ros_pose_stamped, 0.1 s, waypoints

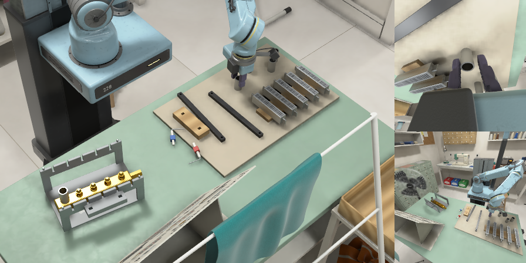R 499 204 46, 0 0 -100, -98 20 0, 30. Camera 1408 -803 1369, -48 45 -75, 66 75 3
pose: {position: {x: 0.4987, y: 0.2039, z: 0.0465}, orientation: {x: -0.631, y: 0.776, z: -0.001, w: 0.000}}
gripper: {position: 0.0297}

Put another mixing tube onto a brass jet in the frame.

pose: {position: {x: 0.4990, y: 0.2037, z: 0.0463}, orientation: {x: -0.628, y: 0.778, z: -0.001, w: 0.001}}
gripper: {position: 0.0000}
